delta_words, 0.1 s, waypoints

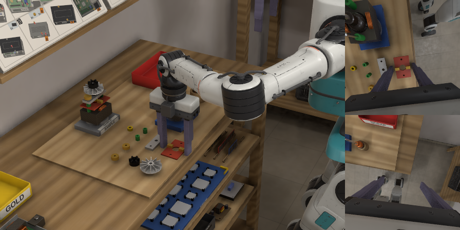R 283 750 1736, 0 100 0, 46 0 89, 128. L -15 935 1301, 0 100 0, 86 0 -50, 66. Base. Camera 955, -1 54 84, 100 3 0

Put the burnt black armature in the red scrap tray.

R right 0 L up 28 away 1 tipaway 0 B500500500
